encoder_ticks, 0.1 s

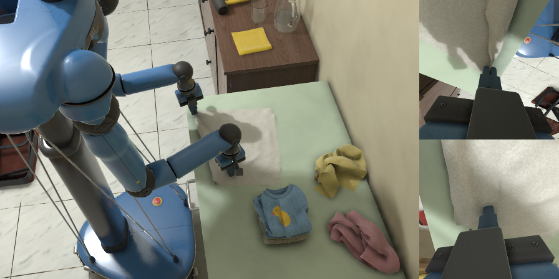R joints -23 1 96 0 -97 -88, 414 -72 814, 0 0 -100, 93 36 0, 0. L joints 2 -23 119 0 -90 -79, 312 225 825, 10 1 -100, -97 -23 -10, 2. Torso joints 735. Base. Camera 297 -898 2172, 4 58 -81, 99 -13 -5
1782,2060,3136,2048,949,1047,0,2074,1782,3405,2046,1022,1149,2,735,0,0,2048

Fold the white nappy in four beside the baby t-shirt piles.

1782,2060,3143,2048,942,1046,0,2074,1782,3404,2046,1022,1149,0,735,0,0,2048
